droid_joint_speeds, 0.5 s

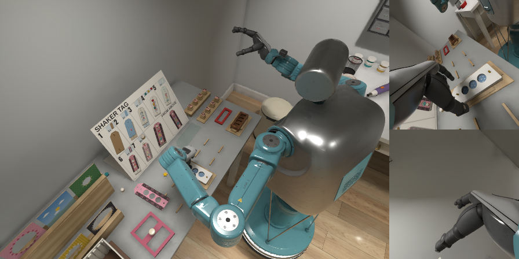R joints 85 9 -54 131 -8 -85 129, 502 58 422, 52 85 5, 80 -51 33, 96, tips 15 -12 123, 21 106 124, 4 106 125. L joints 100 118 -90 122 122 -65 -67, 322 433 72, 7 3 -100, -47 88 0, 47, tips 15 -3 124, 15 -88 123, 6 -43 74. Torso joints 181. Base. Camera -120 711 975, 50 -36 -79, -58 -82 0

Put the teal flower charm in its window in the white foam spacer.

[0.00, 0.00, 0.00, 0.00, 0.00, 0.00, 0.00, 0.00, 0.000, 0.000, 0.000, 0.000, 0.000, 0.000, 0.000, 0.000, 0.000, 0.11, 0.33, -0.07, 0.06, -0.22, 0.41, 0.14, 0.81, 0.004, -0.037, -0.029, 0.002, 0.030, -0.020, 0.000, 0.000, 0.000, 0.001, 0.000, 0.000, 0.000]
